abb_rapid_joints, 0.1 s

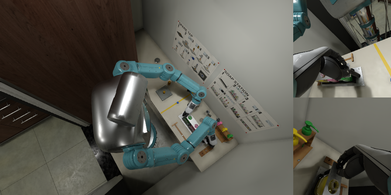R joints 50 8 -48 59 3 -106 109, 544 -222 986, 0 0 -100, 17 -99 0, 18, tips 10 31 124, 25 62 126, 7 66 125. L joints 67 7 -83 48 107 -78 -97, 444 20 987, 0 0 -100, 65 76 0, 17, tips 23 -32 124, 24 -64 126, 5 -62 125. Torso joints 481. Base. Camera 102 -235 2169, 4 34 -94, 98 -18 -2
T_ROB_R: MoveAbsJ [50.0,8.3,-47.9,59.3,3.4,-105.6,108.6], vmax, fine, tool0;
T_ROB_R: g_MoveTo 17.7;
T_ROB_R: Set_thumb [10.2,31.3,123.7];
T_ROB_R: Set_index [24.6,62.2,125.5];
T_ROB_R: Set_middle [6.7,65.8,125.5];
T_ROB_L: MoveAbsJ [67.0,7.3,-83.4,48.4,107.3,-78.3,-97.4], vmax, fine, tool0;
T_ROB_L: g_MoveTo 16.5;
T_ROB_L: Set_thumb [23.1,-31.6,124.1];
T_ROB_L: Set_index [23.8,-64.3,125.6];
T_ROB_L: Set_middle [4.9,-62.0,125.1];
Set_torso [480.7];
Set_base [0.0,0.0,0.0];

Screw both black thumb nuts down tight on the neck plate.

T_ROB_R: MoveAbsJ [49.9,8.3,-47.8,59.6,3.5,-106.2,108.8], vmax, fine, tool0;
T_ROB_R: g_MoveTo 20.2;
T_ROB_R: Set_thumb [10.2,29.2,123.7];
T_ROB_R: Set_index [24.6,64.2,125.5];
T_ROB_R: Set_middle [6.5,66.0,125.5];
T_ROB_L: MoveAbsJ [67.1,7.4,-83.4,48.5,107.2,-78.5,-97.4], vmax, fine, tool0;
T_ROB_L: g_MoveTo 19.0;
T_ROB_L: Set_thumb [23.1,-29.6,124.1];
T_ROB_L: Set_index [23.8,-66.3,125.6];
T_ROB_L: Set_middle [5.5,-62.4,124.9];
Set_base [0.0,0.1,0.0];
